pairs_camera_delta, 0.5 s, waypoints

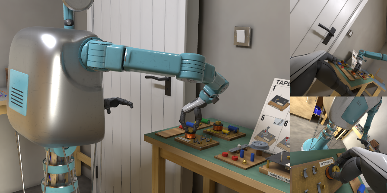R 190 134 1538, 0 98 21, -95 -6 29, 15, tips 14 30 124, 25 60 125, 6 60 125. L -120 56 1748, 50 33 -80, -86 29 -42, 96, tips 15 12 123, 21 -106 124, 4 -106 125. Base. Camera 1342, 0 -98 -22

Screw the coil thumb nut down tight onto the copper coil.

R: position x=+1 y=+0 z=+1 rotation rx=+0.3 ry=+42.3 rz=+9.5 grip=-15 thumb thumb_x=+3 thumb_y=+27 thumb_z=-11 index index_x=-3 index_y=-15 index_z=-5 middle middle_x=+0 middle_y=-15 middle_z=-7 | L: position x=+0 y=+0 z=+0 | base forward=+0 left=+0 turn_left=+0.0
